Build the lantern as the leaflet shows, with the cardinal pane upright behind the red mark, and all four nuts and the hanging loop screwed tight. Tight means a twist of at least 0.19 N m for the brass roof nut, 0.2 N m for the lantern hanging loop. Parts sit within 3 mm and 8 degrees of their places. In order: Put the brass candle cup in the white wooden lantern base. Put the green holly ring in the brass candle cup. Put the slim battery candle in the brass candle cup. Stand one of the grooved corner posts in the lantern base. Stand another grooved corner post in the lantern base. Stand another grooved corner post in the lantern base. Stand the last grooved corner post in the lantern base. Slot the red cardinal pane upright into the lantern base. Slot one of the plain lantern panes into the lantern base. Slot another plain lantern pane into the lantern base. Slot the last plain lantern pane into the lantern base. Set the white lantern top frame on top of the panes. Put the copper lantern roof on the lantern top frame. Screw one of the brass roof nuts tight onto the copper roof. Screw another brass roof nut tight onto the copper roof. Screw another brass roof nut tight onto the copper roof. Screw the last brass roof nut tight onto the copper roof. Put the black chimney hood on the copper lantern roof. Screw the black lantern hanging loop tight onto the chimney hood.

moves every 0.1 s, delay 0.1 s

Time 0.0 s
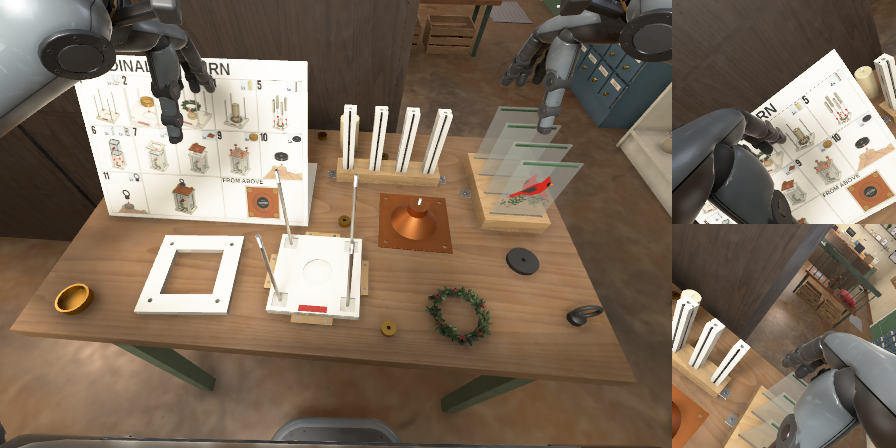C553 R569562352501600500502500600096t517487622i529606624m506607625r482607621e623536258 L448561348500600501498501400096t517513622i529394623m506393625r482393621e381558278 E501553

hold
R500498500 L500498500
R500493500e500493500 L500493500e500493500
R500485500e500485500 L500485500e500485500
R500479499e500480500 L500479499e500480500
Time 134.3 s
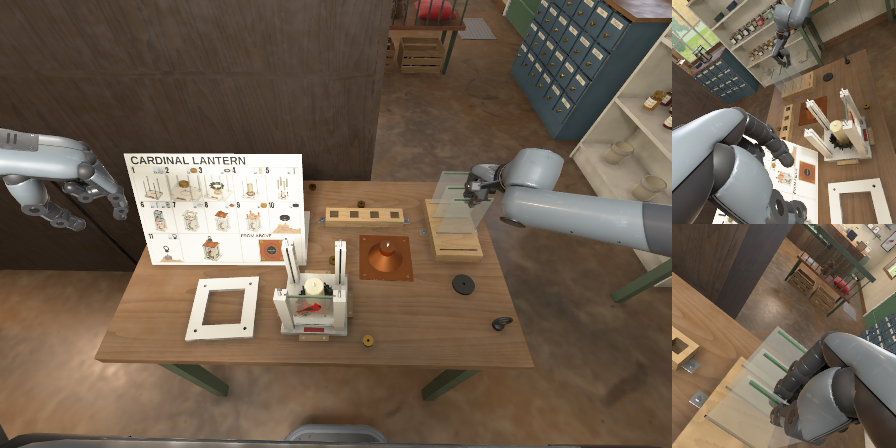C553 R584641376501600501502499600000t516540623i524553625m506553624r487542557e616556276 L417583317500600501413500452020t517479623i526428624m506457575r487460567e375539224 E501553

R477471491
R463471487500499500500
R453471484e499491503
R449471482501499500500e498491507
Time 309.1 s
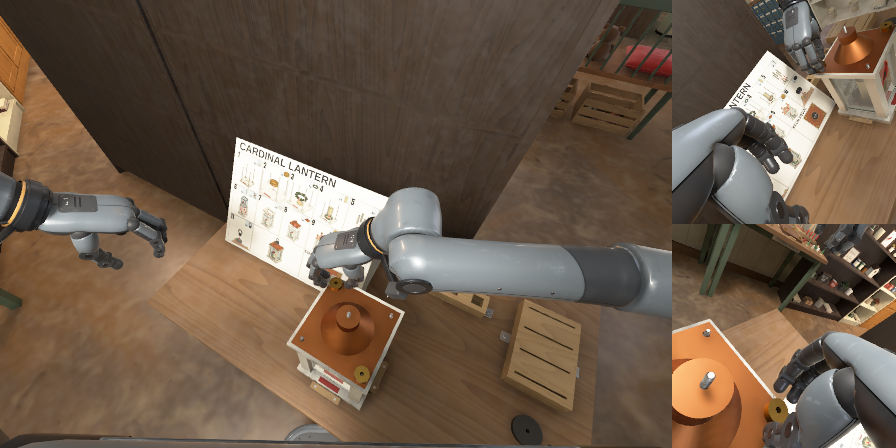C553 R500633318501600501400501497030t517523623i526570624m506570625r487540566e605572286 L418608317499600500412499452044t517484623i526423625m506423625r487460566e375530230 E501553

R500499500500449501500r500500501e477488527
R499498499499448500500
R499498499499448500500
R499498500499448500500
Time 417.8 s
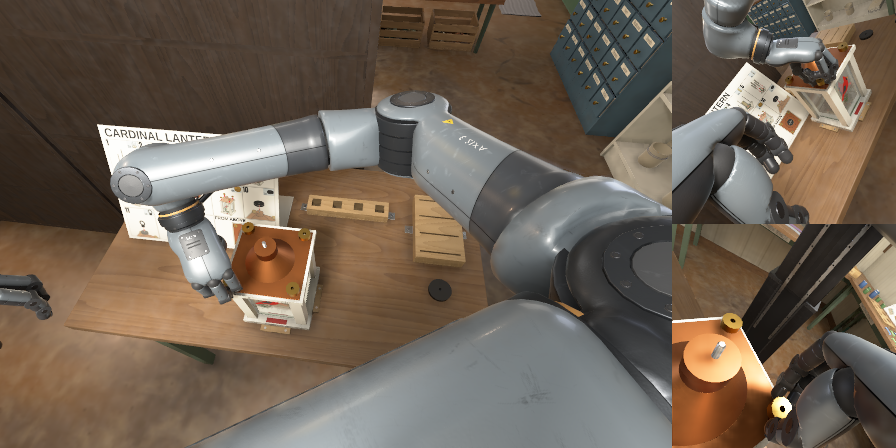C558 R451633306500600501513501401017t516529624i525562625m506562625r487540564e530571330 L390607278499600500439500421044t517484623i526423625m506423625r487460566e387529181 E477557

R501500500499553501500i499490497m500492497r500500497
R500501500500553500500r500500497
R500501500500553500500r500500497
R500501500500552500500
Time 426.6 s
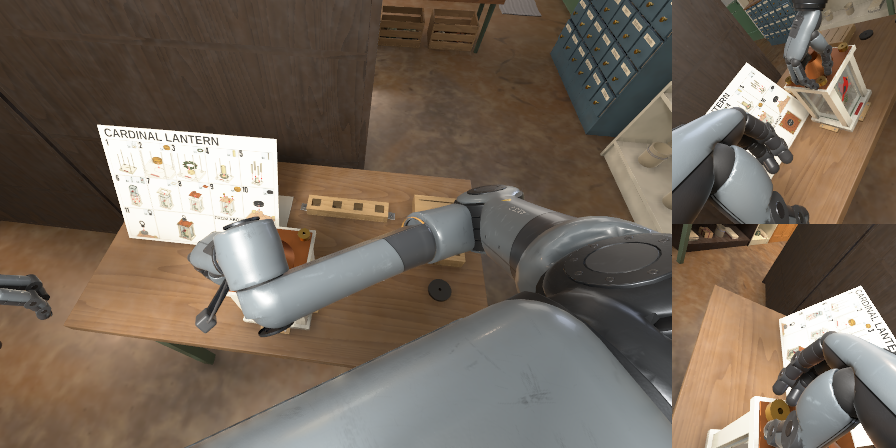C558 R451632306502600501408501540029t516524624i526570625m506569624r487541560e559595317 L390607279499600500439500421044t517484623i526423625m506423625r487460566e386529181 E477557

R501499501499449501500r500499505
R500499502499449500500r500500504
R500499502499449500500r500500503
R500499502499449500500
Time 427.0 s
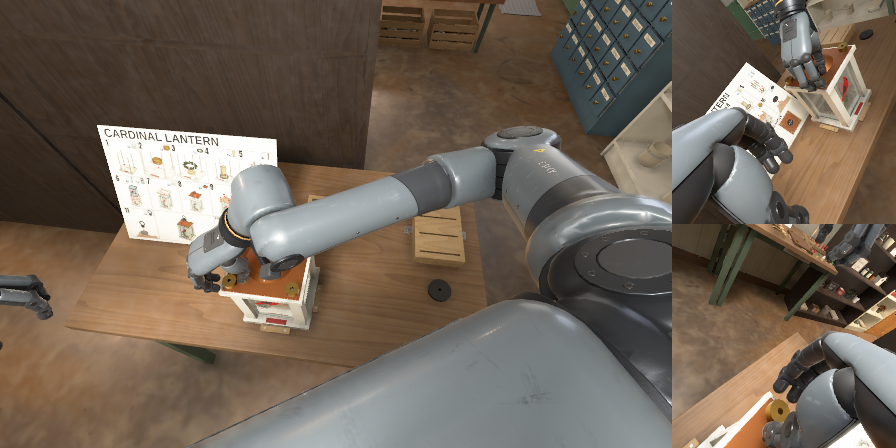C558 R451631306500600501410501456030t517523624i526570625m506570625r487540566e560576328 L390607278499600500439499421044t517484623i526423625m506423625r487460566e386529181 E477557

R500499501499449500500e470479513
R500498500499449500500
R500498500499449499500
R500499500499448499500
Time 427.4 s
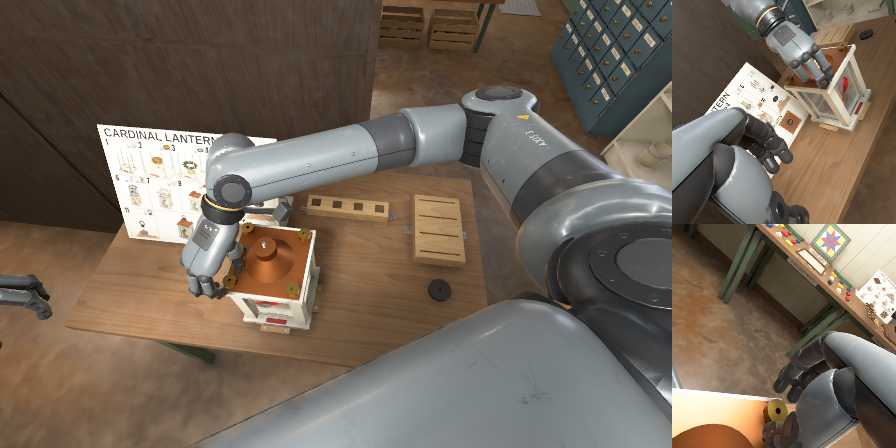C558 R451630306499600501465500406030t517523624i526570625m506570625r487540566e546570332 L390607278499600500439499421044t517484623i526423625m506423625r487460566e386529181 E477557

R500499500500448499500
R500500500500448499500
R500500500500450499500
R500499500500456499500e461492491
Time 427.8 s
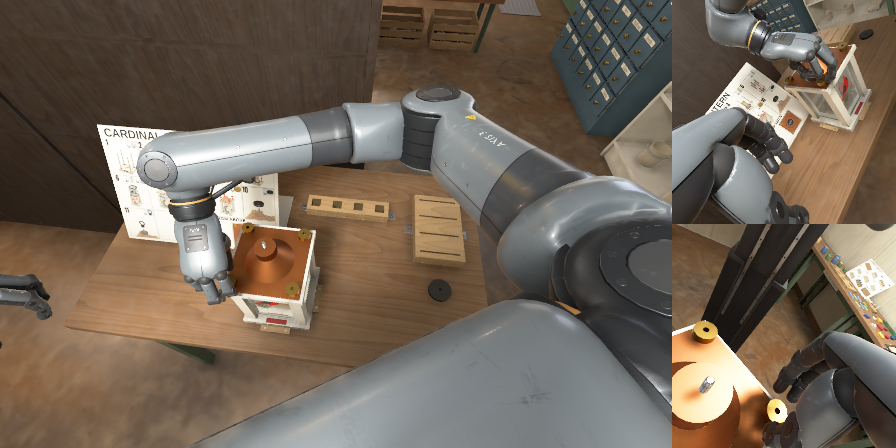C558 R451631306498600499531500405030t517523624i526570625m506570625r487540566e526569329 L390607278499600500439499421044t517484623i526423625m506423625r487460566e386529181 E477557

R500499500501465499500
R501500500501480499500
R501500500501493499500
hold
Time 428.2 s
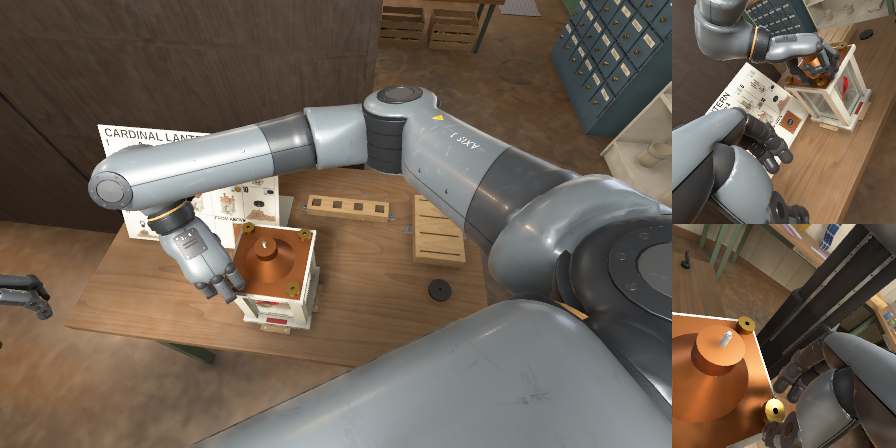C558 R451630306499600500560500420030t517523624i526570625m506570625r487540566e519567328 L390607279499600500439499421044t517484623i526423625m506423625r487460566e386529181 E477557

hold
hold
hold
R500504500t500505500i499494500m500495500
R501507500499500500500
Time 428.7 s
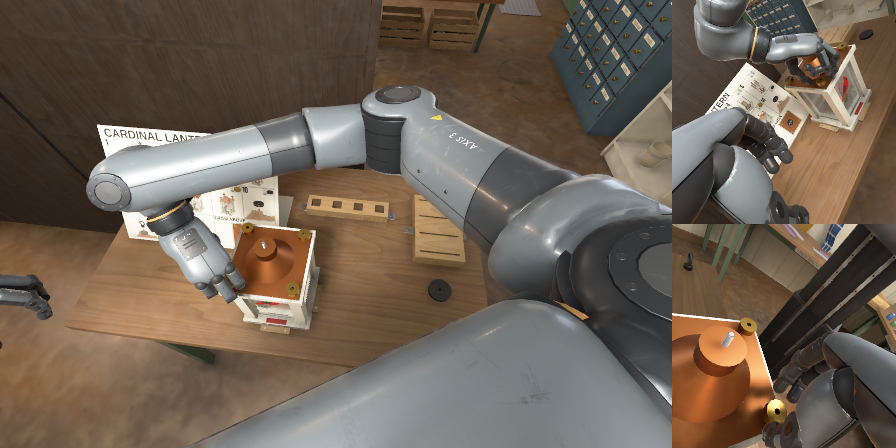C558 R451631306499600500560500420030t517523624i526570625m506570625r487540566e518568327 L390607278499600500439499421044t517484623i526423625m506423625r487460566e386529181 E477557

R501506500t500505500i499494500m500494500
R500503500500501500500t500504500i499493500m500494500
R500502500500503500500t500499500i499494500m500494500
R501501500500505500500t500501500i500497500m500499500
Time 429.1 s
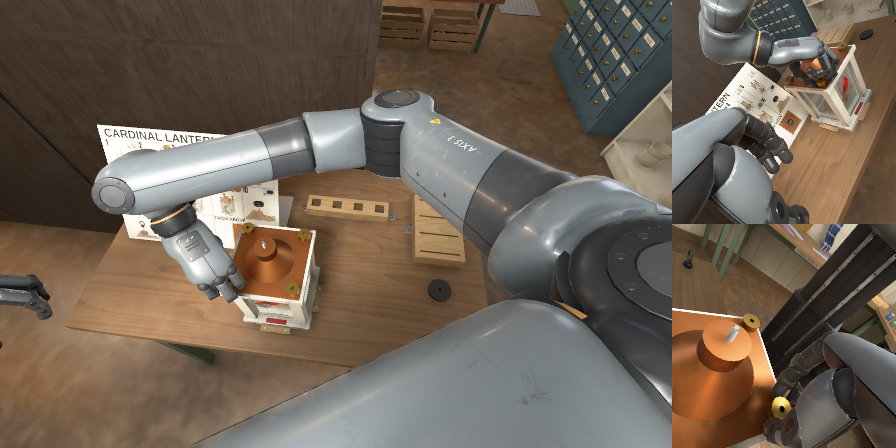C558 R451633306500600499559500419019t517528624i525562625m506563625r487540566e518569327 L390607278499600500439499421044t517484623i526423625m506423625r487460566e386529181 E477557

R500500500500510500500t501507498i500497498m500498498r500500499
R499501500500519500500t501514496i500495497m500496497r500500497
R500501500500533500500t502518495i499493497m500493497e527503508
R500500499500546501500t502516496r500500497
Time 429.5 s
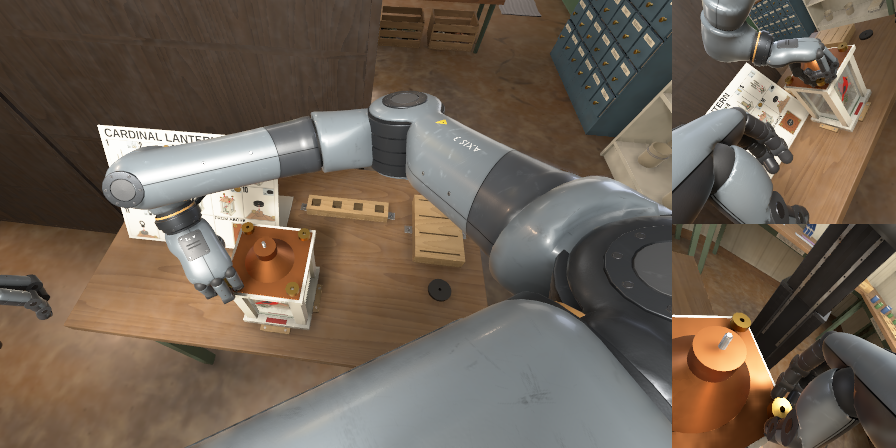C558 R451633306500600500540500408016t517529623i525561624m506563624r487540565e525570329 L390607278499600500439499421044t517484623i526423625m506423625r487460566e386529181 E477557

R500500499500552501500i499492498r500500497
R500500499499554500500r500500497e549505505
R500501499499554500500r500500497
R499501500500553500500
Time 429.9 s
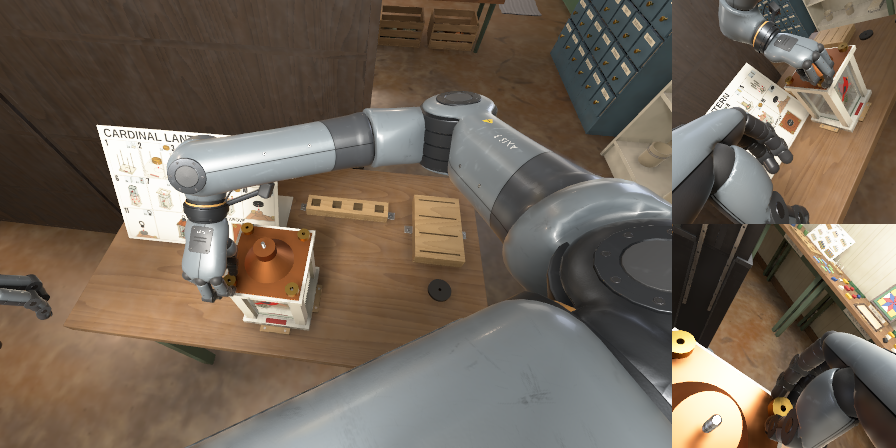C558 R451633306500600500463500407016t517530623i525561625m506563624r487540561e545572331 L390607278499600500439499421044t517484623i526423625m506423625r487460566e386529181 E477557

R500501500500551500500r500501497
R500502500500549501500
R499502500500548501500
R499501499500549500500m500493497r500501498
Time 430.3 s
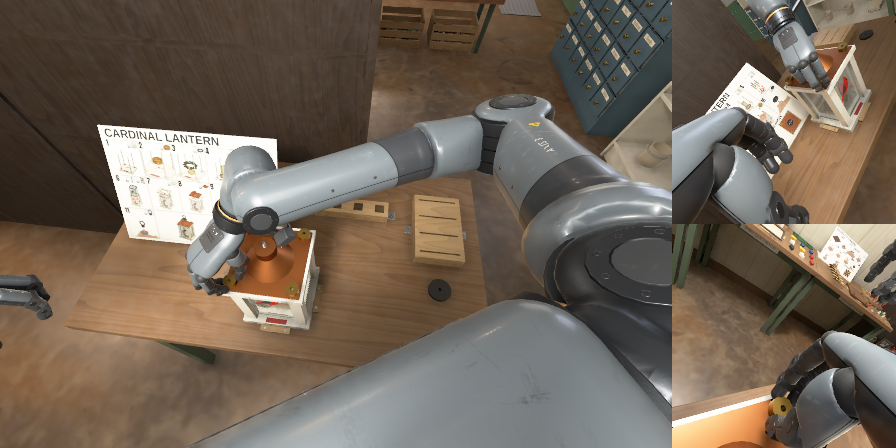C558 R451633306500600500406500466016t517530623i525561625m506563624r487541558e560575328 L390607279499600500439500421044t517484623i526423625m506423625r487460566e386529181 E477557

R499502499500550500500
R499502500501552500500
R499502500501554500500
R499502500501554500500
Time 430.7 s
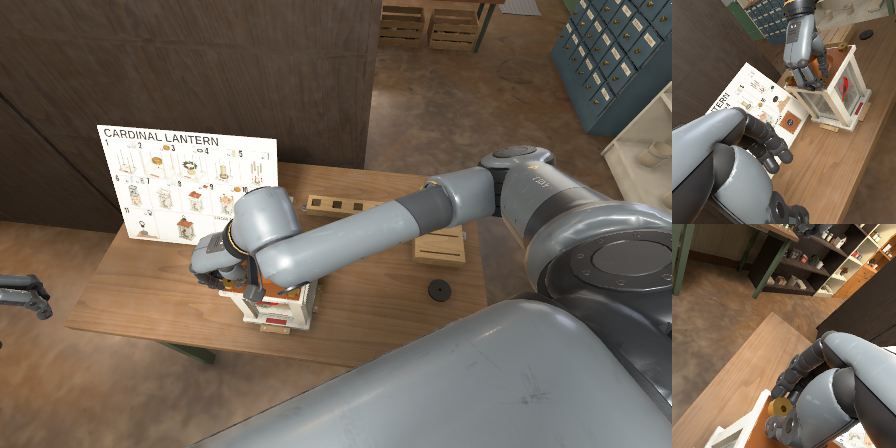C558 R451634306500600500405500531016t516530623i525561625m506563624r487542556e560594317 L390607278499600500439499421044t517484623i526423625m506423625r487460566e386529181 E477557

R499502500501554499500
R499502501501554499500
R500502500501549499500e457525471
R500502500501541498500
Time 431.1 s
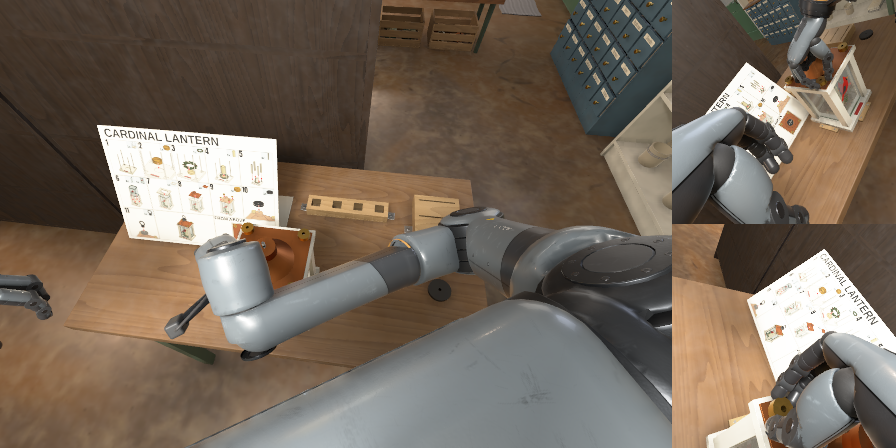C558 R451634306499600500464500593016t516530623i525561625m506563624r487542556e545608304 L390607279499600500439499421044t517484623i526423625m506423625r487460566e386529181 E477557

R500502500500527498500
hold
R501502499500503499500
hold
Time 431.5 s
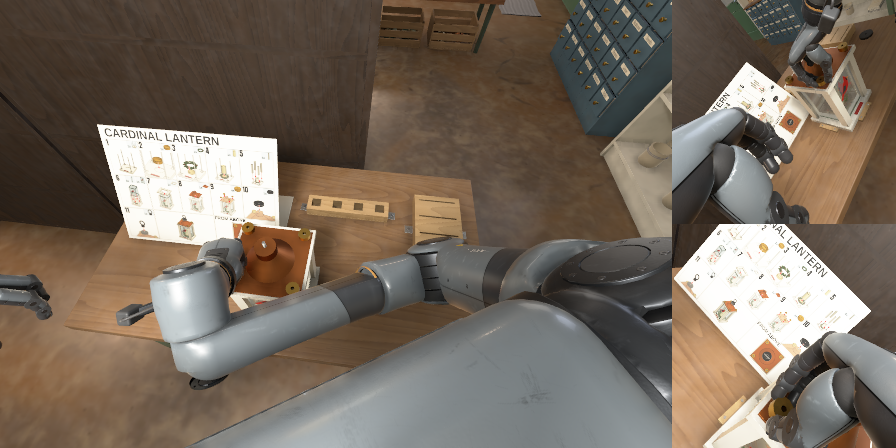C558 R451634306500600500487500599016t516530623i525561625m506563624r487542556e539611299 L390607279499600500439499421044t517484623i526423625m506423625r487460566e386529181 E477557

Rt503514496r500501500
R500501499501498498500t501507498i500497499m500497499
R500500499500496498500t499500500i500501500m500501500r500499500
R501498499500486499500t500499500r500499500
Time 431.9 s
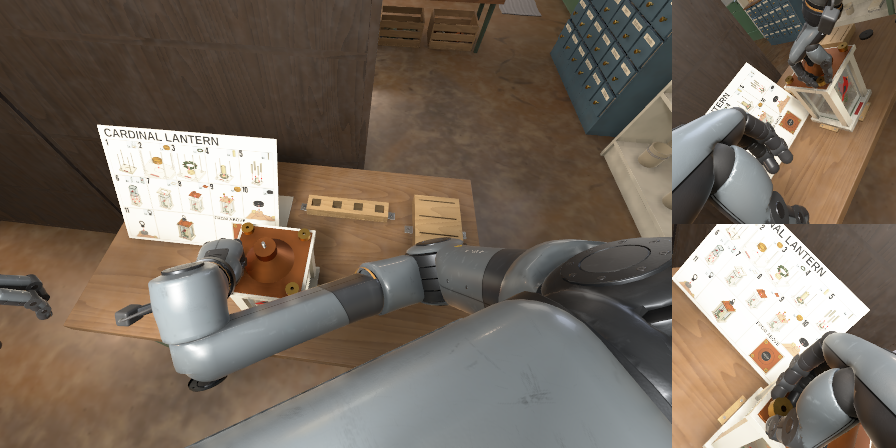C558 R451634306500600500486500599016t516529623i525561625m506563624r486543556e539611300 L390607279499600500439499421044t517484623i526423625m506423625r487460566e386529181 E477557

R501495499500471500500t500498500i500501500m500501500e524487522
R501494500500460500500t500498500i500501500m500502500e533479529
R501495500500453500500t500497500i500503500m500503500e538475529
R501497500500449500500t500494500i501508500m500505500r500499504e539471527
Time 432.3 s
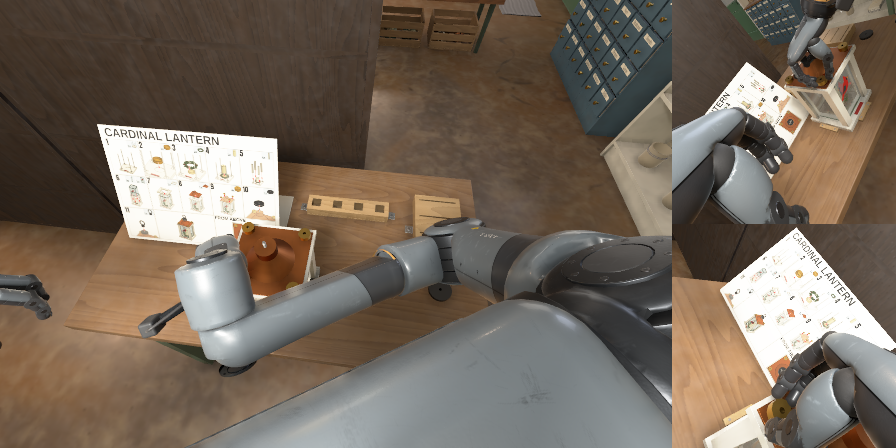C558 R451632306501600500443500582021t516527624i525564625m506566625r487541556e552603310 L390607278499600500439500421044t517484623i526423625m506423625r487460566e386529181 E477557

R501498500500448500500t501496500i501507500r500499505
R501499500500449500500t501498500i500504500r500498506
R501499501499449500500r500499506
R500499501499449500500r500500505
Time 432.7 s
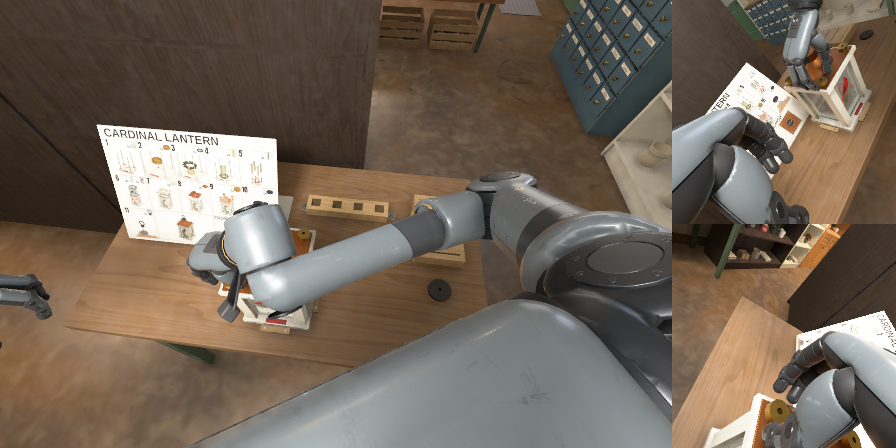C558 R451631305501600501401501510031t517523624i526570625m506570625r487539563e562588321 L390607279499600500439499421044t517484623i526423625m506423625r487460566e386529181 E477557

R500499502499449501500
R500499502499449500500r500501502
R500499502499449500500
R499498501499449500500
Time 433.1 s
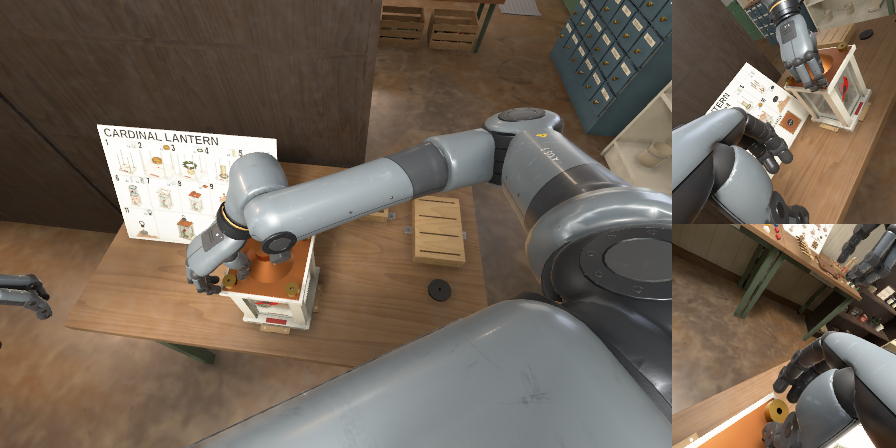C558 R451631306500600501421500439030t517523624i526570625m506570625r487540566e556571331 L390607278499600500439499421044t517484623i526423625m506423625r487460566e386529181 E477557

R499498500499448500500
R500498500499448500500
R500499500500448499500
R500499500500448499500
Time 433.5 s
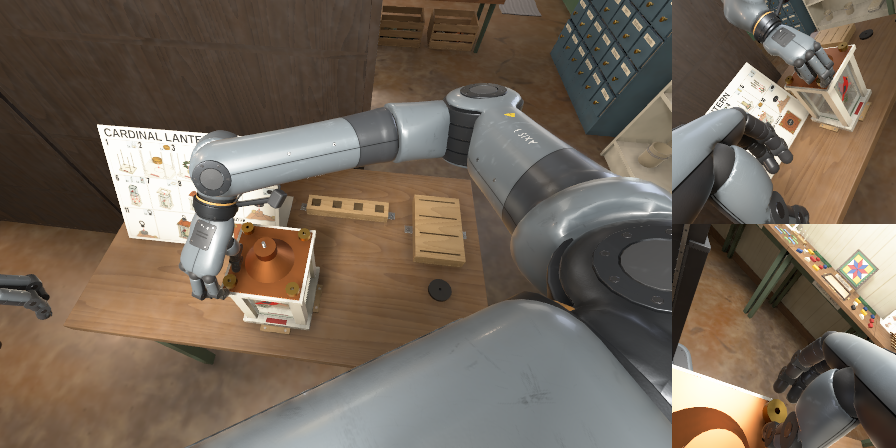C558 R451631306499600500485500401030t517523624i526570625m506570625r487541567e538570331 L390607278499600500439499421044t517484623i526423625m506423625r487460566e386529181 E477557

R500499500500448499500
R500499500500453499500
R500499500500460499500e465492491
R500499500500473499500
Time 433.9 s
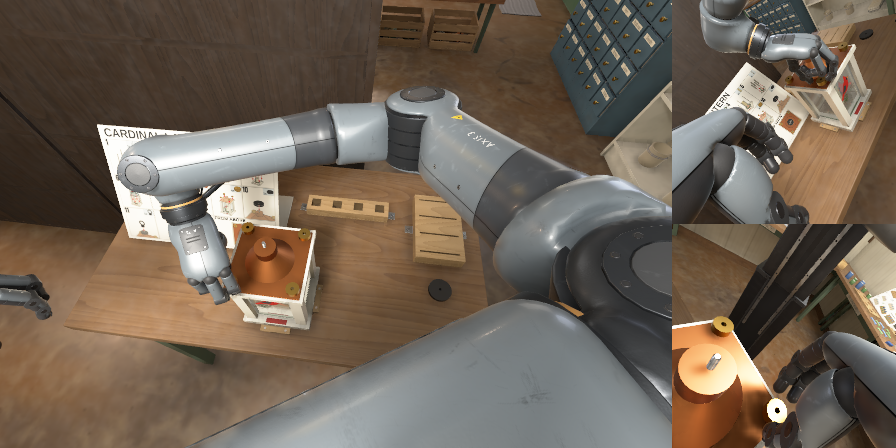C558 R451630306499600499546500411030t517523624i526570625m506570625r487541567e521568328 L390607278499600500439499421044t517484623i526423625m506423625r487460566e386529181 E477557

R500499500501488499500
hold
hold
R501500500500500500500
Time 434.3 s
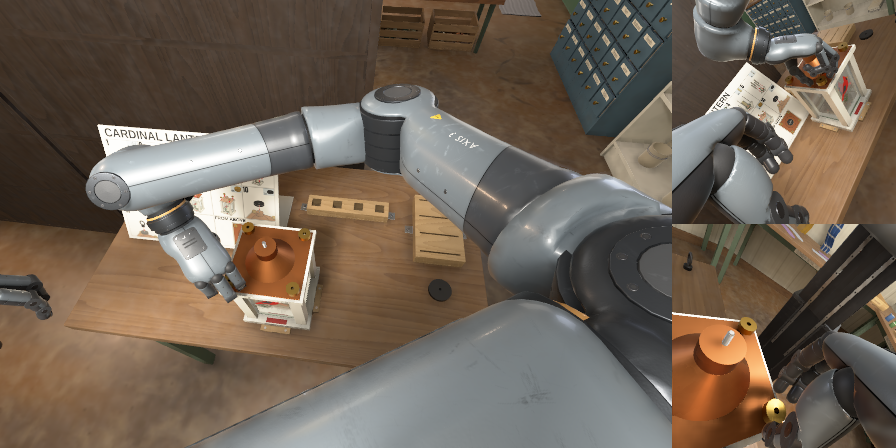C558 R451630306500600499560500420030t517523624i526570625m506570625r487541567e518567327 L390607278499600500439499421044t517484623i526423625m506423625r487460566e386529181 E477557

hold
Rt500504500i500495500m500496500
R500504499t500505500i499493500m500495500
R501508500t500505500m500495500
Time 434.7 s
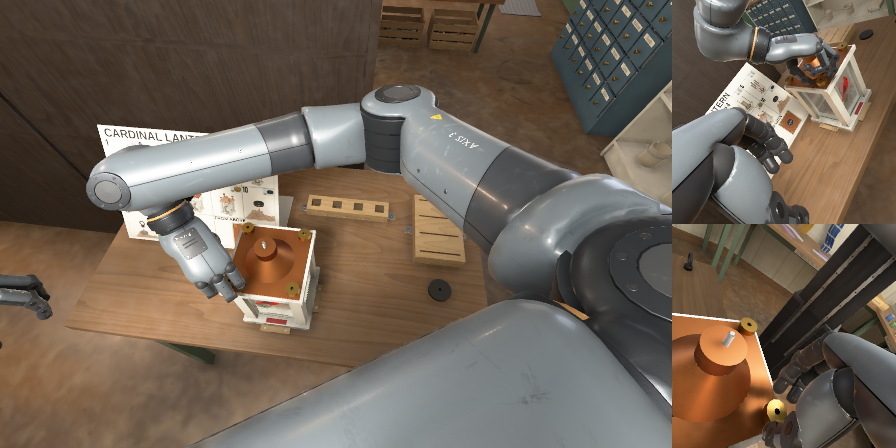C558 R451632306500600499560500420023t517527624i525565625m506566625r487541567e518567327 L390607279499600500439499421044t517484623i526423625m506423625r487460566e386529181 E477557

R501507500500500501500t500504500i499493499m500495500
R500503500500501501500t500499500i499493499m500495500
R500501500500503500500i500498500m500495500
R500500500500505500500t500501500m500499500
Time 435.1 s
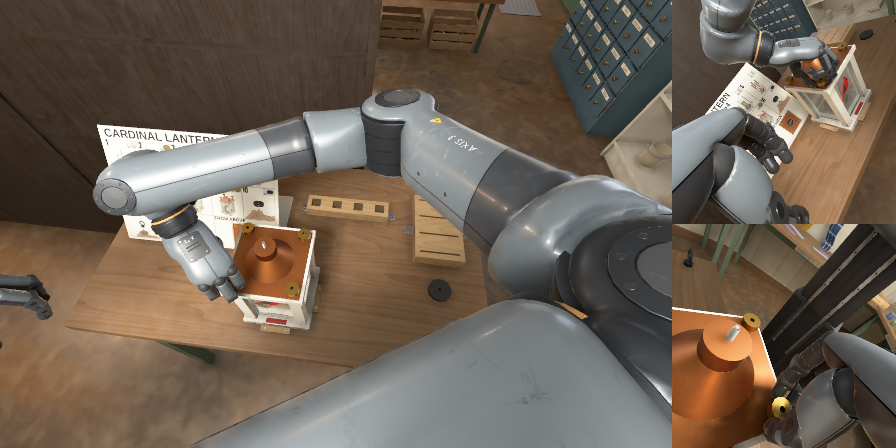C558 R451633306499600500559500419019t517526624i525562625m506562625r487541567e518568327 L390607279499600500439499421044t517484623i526423625m506423625r487460566e386529181 E477557

R499501500500511500500t501509499i500496499m500498499r500500499
R499501500500520500500t502515497i499493498m500496498r500500497
R500501500500535500500t501513497m500496498e529504508
R501501499500548500500r500500497
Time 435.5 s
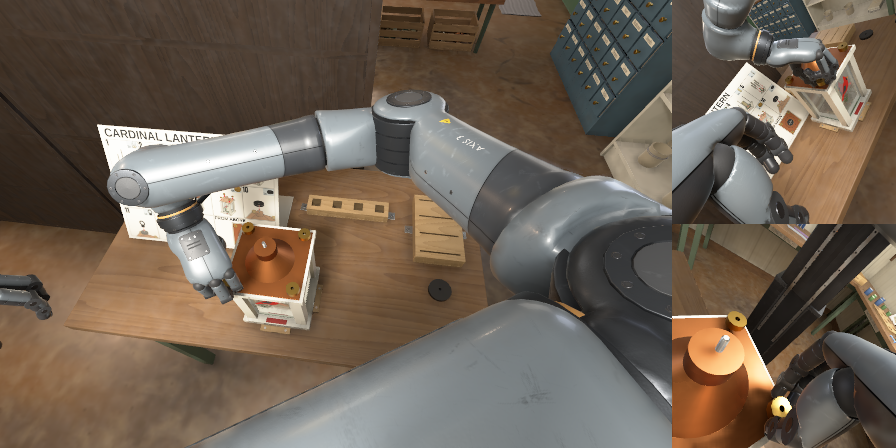C558 R451633306500600500521501402017t516529624i525562625m506561624r487541564e526570329 L390607278499600500439500421044t517484623i526423625m506423625r487460566e386529181 E477557

R501501499499553501500i499492497m500496498r500500497
R501501499499553501500t502513496i499491497m500495498e550505505
R500501499500554500500t503515496r500500497
R500502499500554500500t504516495i499491497r500500497
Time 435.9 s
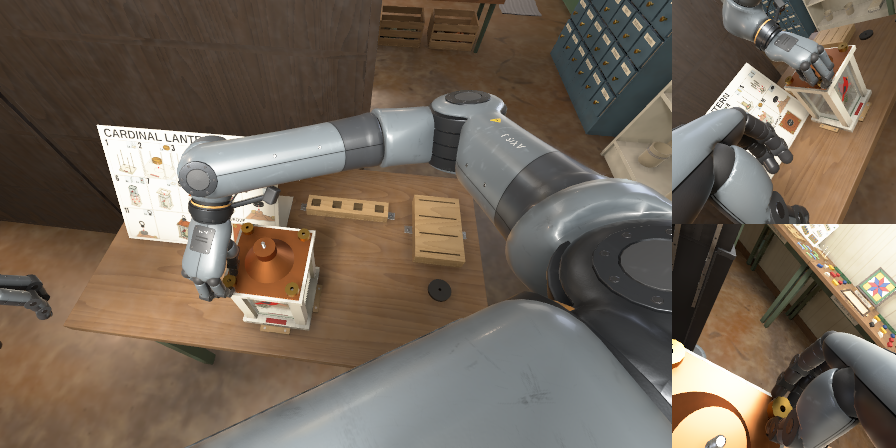C558 R451633306500600501444501417016t515529623i525562625m506561624r487541561e546571331 L390607278499600500439499421044t517484623i526423625m506423625r487460566e386529181 E477557

R501502500500551501500
R501502499500549501500m500495498r500501497
R500501498500548501500
R500501498500549501500
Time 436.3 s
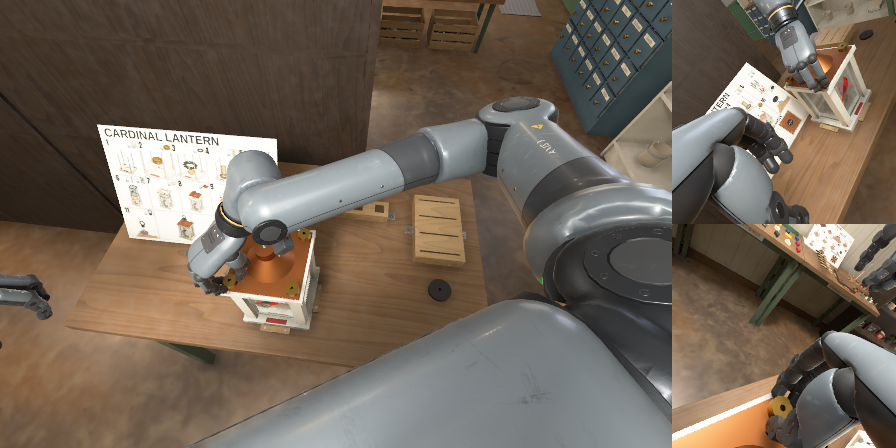C558 R451633306501600501405501468016t516529623i525562625m506561624r487541558e560576328 L390607278499600500439499421044t517484623i526423625m506423625r487460566e386529181 E477557

R499502498500550501500
R499502498500552500500i499490497r500501499
R499502498500554500500
R499502499501554500500
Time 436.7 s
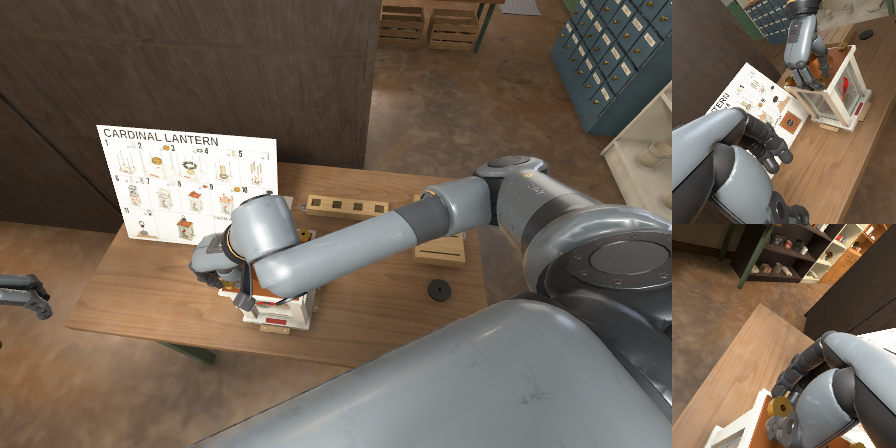C558 R451634306501600500410501543016t516529623i525562625m506561624r486542557e560594317 L390607278499600500439499421044t517484623i526423625m506423625r487460566e386529181 E477557

R499502499501554500500
R499502499501554499500
R499502499501548499500e457524471
R500502499501540499500
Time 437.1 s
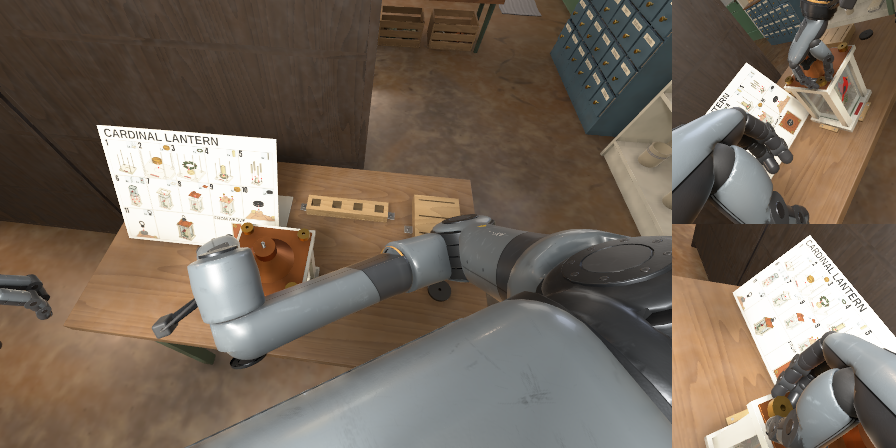C558 R451634306500600500465500594016t516529623i525562625m506561624r486543556e544609304 L390607279499600500439499421044t517484623i526423625m506423625r487460566e386529181 E477557

R500502499500525499500
R500502499500510499500
hold
Rt504515496
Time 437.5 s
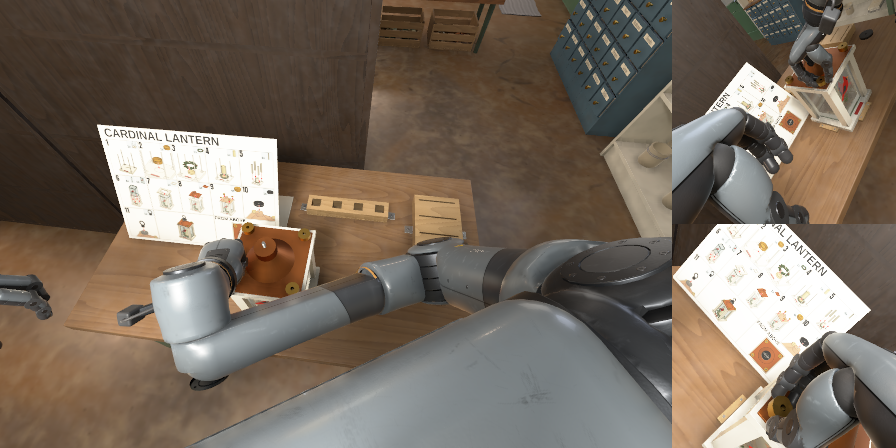C558 R451634306500600500487500599016t516529623i525562625m506561624r486543556e539611299 L390607278499600500439499421044t517484623i526423625m506423625r487460566e386529181 E477557

R500502499500500499500t504513497
R499501499500498499500t502506499i500496499m500498499
R499499498500496499500t499500500i500501500m500501500
R499497498500485499500t499499500
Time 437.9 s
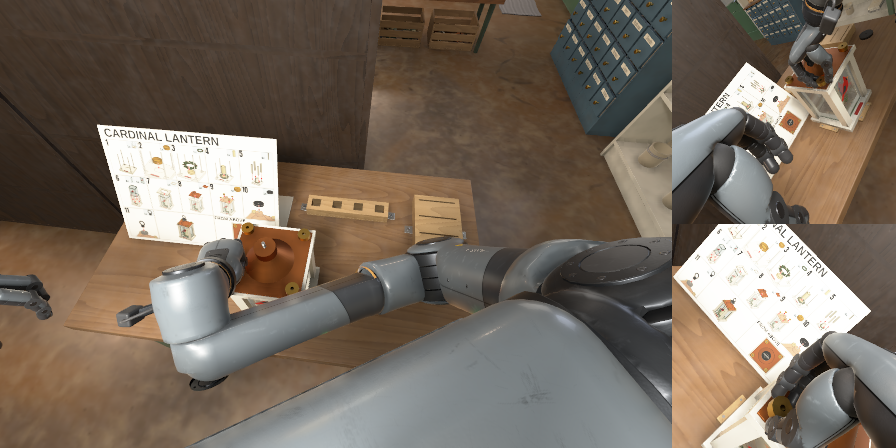C558 R451634306501600500482500598018t516529623i525564625m506563624r486543556e539611300 L390607278499600500439499421044t517484623i526423625m506423625r487460566e386529181 E477557

R499494499500470499500t499498500i500501500m500502500e523486523
R500494499500458500500t500498500i500502500m500502500e534479530
R501495499500452500500t500496500i500504500m500503500e539474529
R501497499500450500500t501496500i501506500m500506500r500499504e539471527
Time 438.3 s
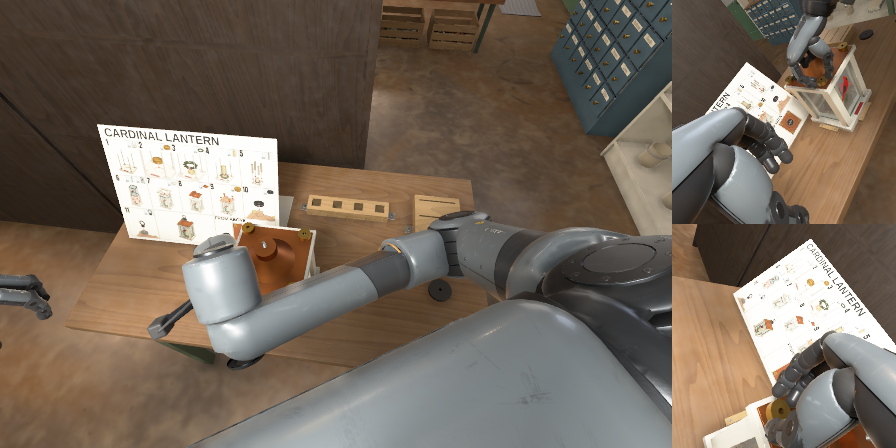C558 R451632305502600501434500575023t516526623i525566625m506565625r486543556e552603311 L390607278499600500439500421044t517484623i526423625m506423625r487460566e386529181 E477557

R501498500499449500500t501497500m500505500r500498506
R501500500499448500500r500497507
R501500501499449501500r500499506
R501499501499449501500r500500504
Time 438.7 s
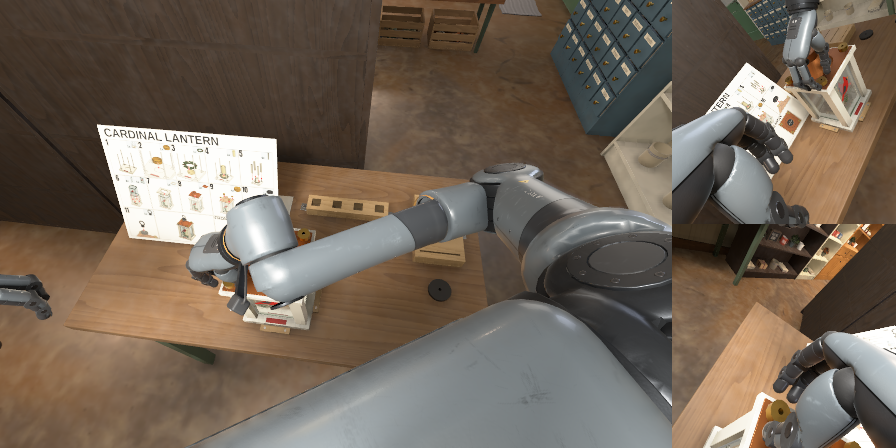C558 R451632305501600501400501508030t517524623i526571625m506570625r487540564e562587321 L390607278499600500439499421044t517484623i526423625m506423625r487460566e386529181 E477557

R500499502499449501500r500501503
R500499502500449500500r500500502
R500499502500449500500
R499499501499449500500
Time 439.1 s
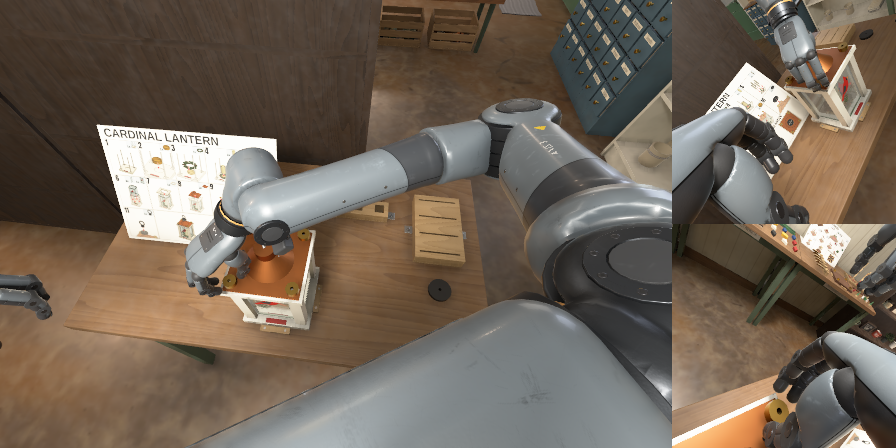C558 R451631306499600502422501437030t517524623i526571625m506570625r487540567e555571331 L390607278499600500439499421044t517484623i526423625m506423625r487460566e386529181 E477557

R499499500499448499500
R500499500499448499500
R501499500499448499500
R500499500500448499500i500499499
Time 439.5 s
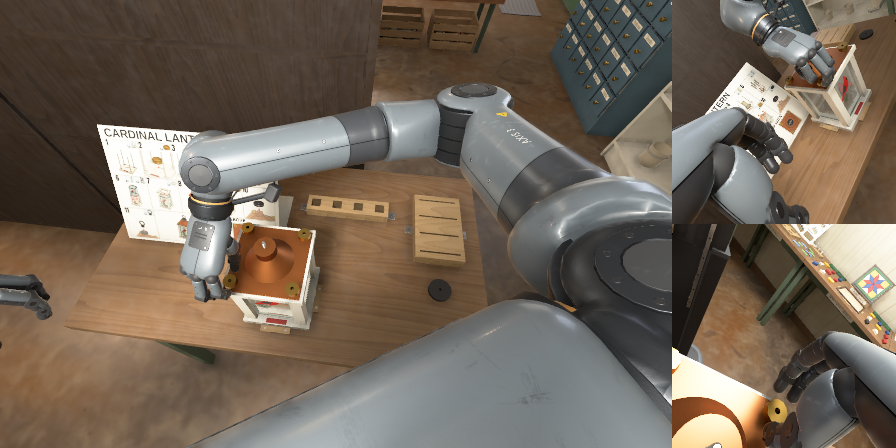C558 R451631306498600500488500401030t517524623i526571625m506570625r487540567e537570331 L390607278499600500439499421044t517484623i526423625m506423625r487460566e386529181 E477557

R500499500500448499500
R500499500500454499500
R500500500500461499500e467492491
R501500500501475499500
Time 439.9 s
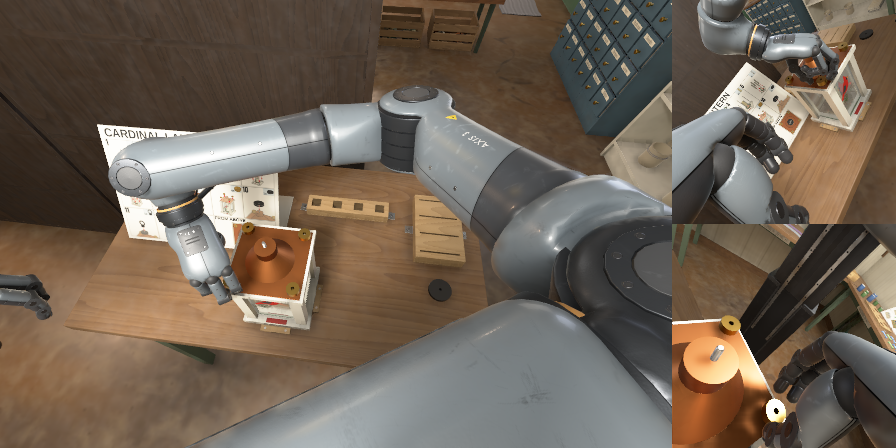C558 R451631306499600499557500418030t517524623i526570624m506570625r487540567e521568328 L390607279499600500439499421044t517484623i526423625m506423625r487460566e386529181 E477557

R501499500501490499500
R501500500
hold
R500500500500500500500
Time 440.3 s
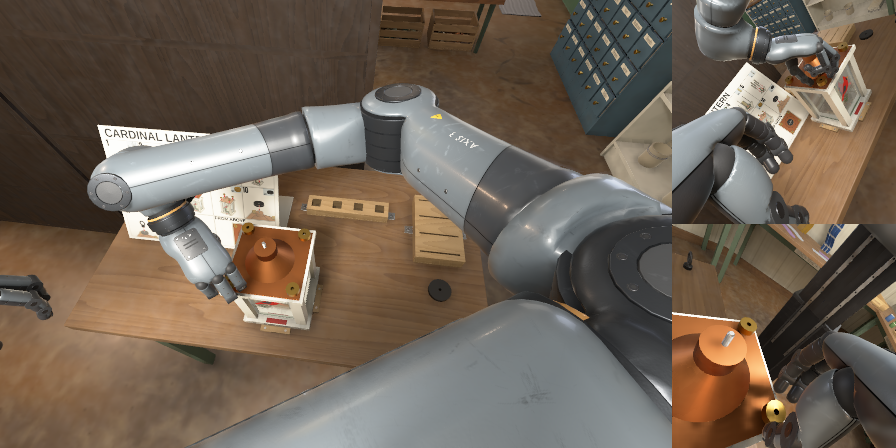C558 R451631306499600499560500420030t517524623i526570624m506570625r487540567e518567327 L390607278499600500439499421044t517484623i526423625m506423625r487460566e386529181 E477557

hold
R500501500t500503500i500498500m500496500
R500505500t500504500i500496500m500495500
R500507500t500504500m500495500
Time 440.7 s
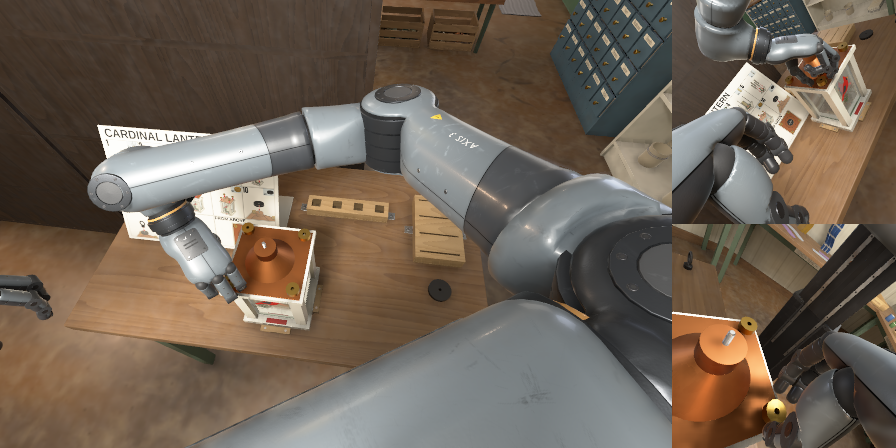C558 R451632306499600499560500420026t517526623i525568624m506567625r487540567e518567327 L390607279499600500439499421044t517484623i526423625m506423625r487460566e386529181 E477557

R501506500t500504500i500496500m500495500
R501503500500501500500t500504500i500496500m500495500
R500501500500503500500t500499500m500495500
R500500500500506500500t500498500i500496500m500499500
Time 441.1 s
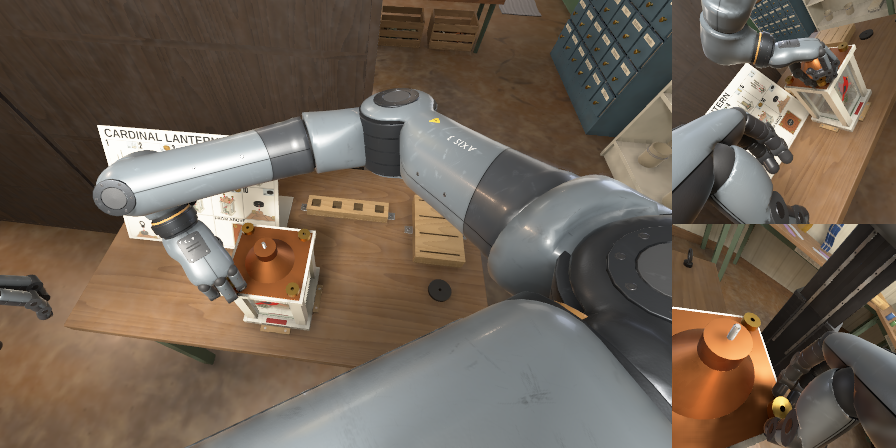C558 R451633306499600499558500419019t517527624i525563624m506563625r487540567e518568327 L390607278499600500439499421044t517484623i526423625m506423625r487460566e386529181 E477557

R500500500500512500500i500496500
R500501500500522500500t500506499i500499500m500496498
R500501500500536500500t501512498i500497499m500494498r500500497
R500501500500548500500t501514497i500496498m500493497e542505510
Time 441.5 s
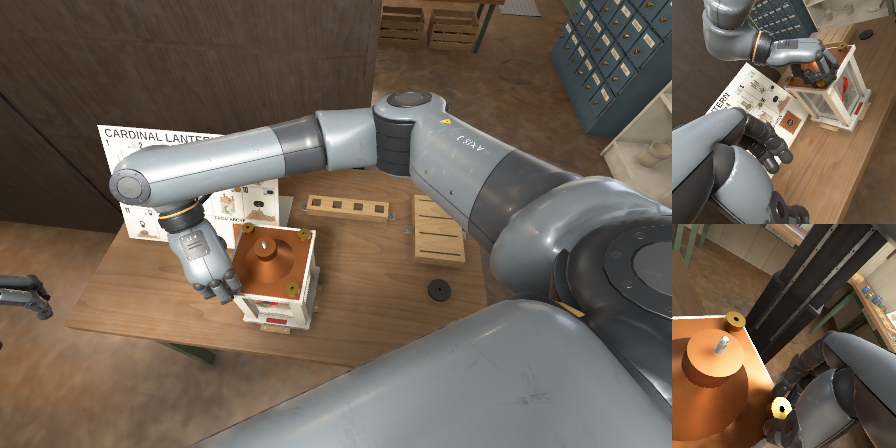C558 R451634306500600500529500404017t516528623i525562625m506561624r487540566e526570329 L390607279499600500439500421044t517484623i526423625m506423625r487460566e386529181 E477557

R500500500500553501500t502514497i500494498r500500497
R501500499500553501500t502514496i499493498m500493497r500500497
R500501499500553500500r500500497
R500501499500553500500r500500497
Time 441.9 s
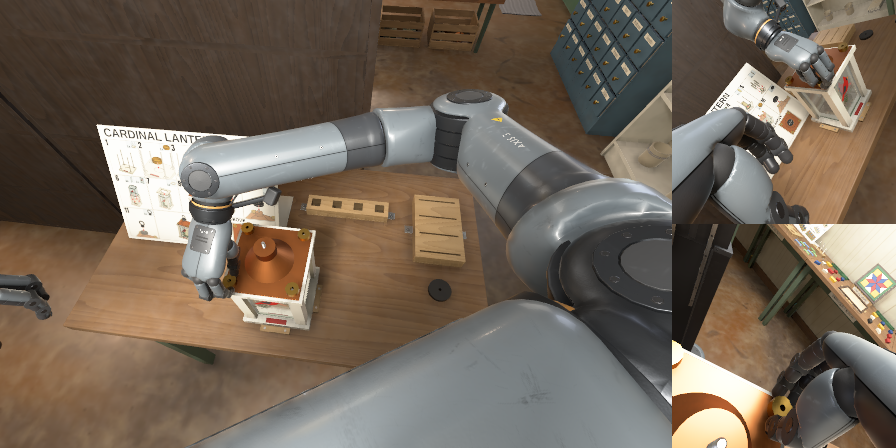C558 R451633306501600501443501418015t517530623i525562624m506561624r487540562e546572331 L390607278499600500439499421044t517484623i526423625m506423625r487460566e386529181 E477557

R500501499500551501500r500500497
R500502499500549501500
R500501499500548501500r500501497
R499501498500549501500
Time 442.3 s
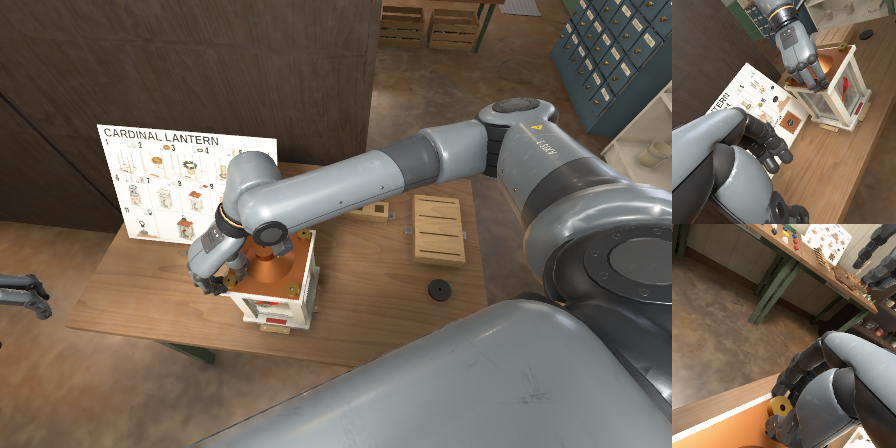C558 R451634306501600501405501469016t516530623i525562624m506561624r487540559e560576328 L390607278499600500439499421044t517484623i526423625m506423625r487460566e386529181 E477557

R499502498500550501500
R499502499500552500500t502514496r500501499
R499502499501554500500
R499502499501554500500
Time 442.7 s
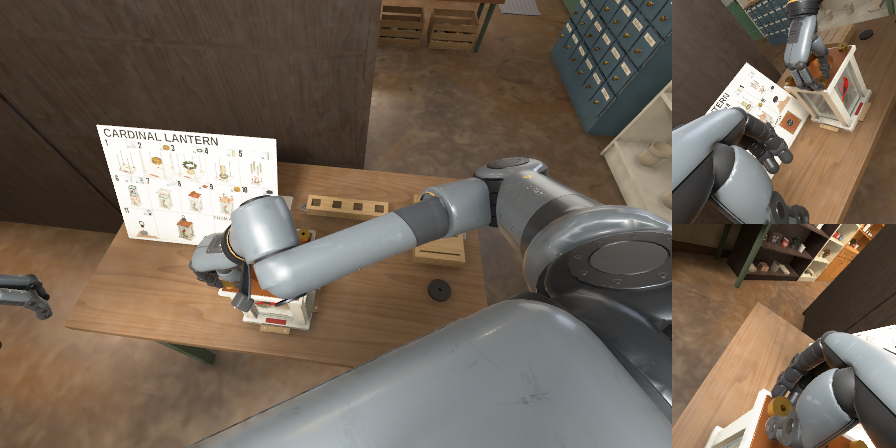C558 R451634306500600500410501545015t516530623i525562624m506561624r487542557e560595317 L390607278499600500439499421044t517484623i526423625m506423625r487460566e386529181 E477557

R499502499501554499500e463536471
R499502499501554499500
R499501499501547499500
R499501499500538499500e464516476
